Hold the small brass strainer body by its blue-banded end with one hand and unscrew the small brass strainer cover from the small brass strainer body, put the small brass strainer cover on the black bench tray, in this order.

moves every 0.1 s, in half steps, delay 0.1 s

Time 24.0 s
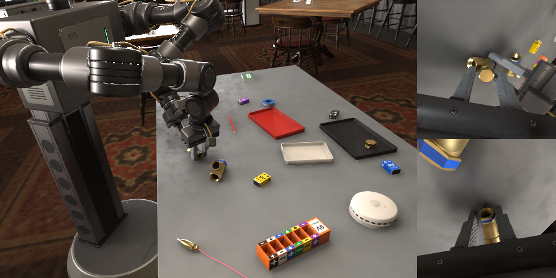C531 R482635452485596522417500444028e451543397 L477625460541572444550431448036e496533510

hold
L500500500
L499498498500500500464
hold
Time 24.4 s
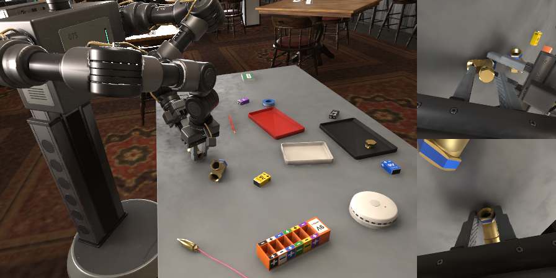C531 R482635452485596522417500444028e451543397 L477625460541571443541430442036e497533511

L500500500
hold
hold
hold
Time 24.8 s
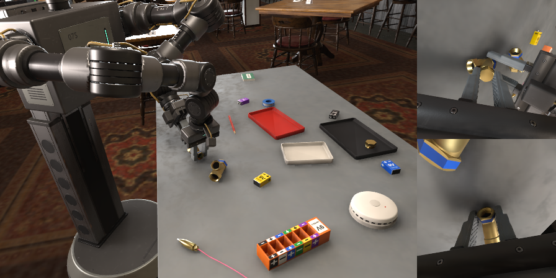C531 R482635452485596522417500444028e452543397 L477625460541571443541430442021e497533511

L500500500497494505500
L500500500481466527500
L500500500463436552500
L500500500451416567500e504510507
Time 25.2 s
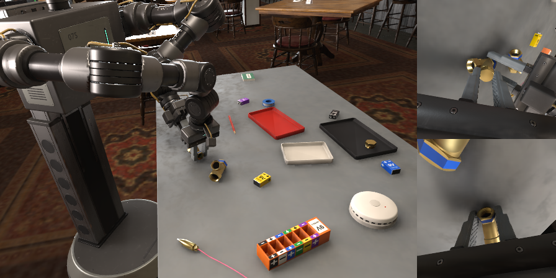C531 R482635452485596522417500444028e452543397 L477625460541571443556431454021e497534512

L500500500450412571500
L500500500450412571500
L500500500448410572500e505512509
L500500500448410572500
